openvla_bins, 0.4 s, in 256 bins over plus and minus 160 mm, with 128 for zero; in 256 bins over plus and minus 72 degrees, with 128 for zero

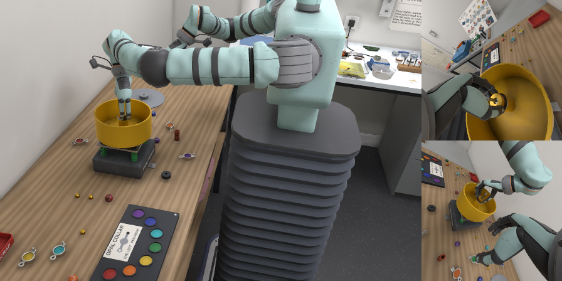R -132 -220 1307, -7 82 56, -91 18 -38, 50, tips 13 8 105, 20 71 105, 5 70 105. L -267 -84 1206, -12 74 66, -37 -65 67, 23, tips 14 -21 104, 21 -57 105, 5 -56 105. Base. Camera 822, 7 -82 -57

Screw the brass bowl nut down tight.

128 128 128 128 128 128 157 128 128 128 128 128 128 128 128 128 128 129 128 126 143 138 88 128 137 129 129 122 129 128 124 129 128 128 128
